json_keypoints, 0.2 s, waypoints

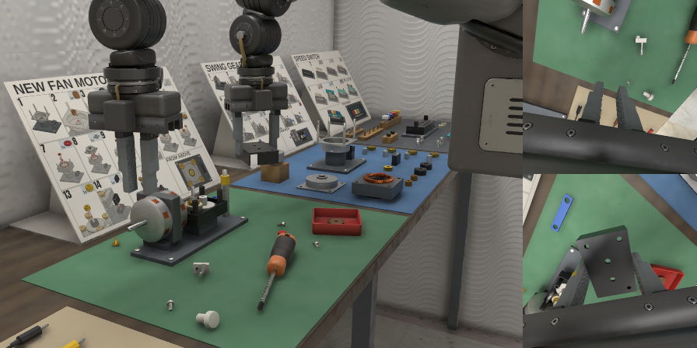R 523 -134 128, 0 0 -100, -68 -73 0, 57. L 509 219 150, 0 0 -100, -99 -13 0, 19. Base. Camera 57 739 345, 45 -86 -26, -89 -46 -1
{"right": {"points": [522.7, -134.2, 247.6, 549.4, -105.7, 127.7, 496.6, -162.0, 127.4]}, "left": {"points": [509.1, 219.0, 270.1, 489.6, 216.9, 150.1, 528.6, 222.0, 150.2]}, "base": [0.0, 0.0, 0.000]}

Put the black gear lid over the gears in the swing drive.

{"right": {"points": [532.5, -87.7, 263.4, 560.2, -69.8, 143.3, 503.5, -106.0, 143.6]}, "left": {"points": [509.2, 219.7, 269.9, 489.7, 217.6, 149.9, 528.7, 222.7, 149.9]}}
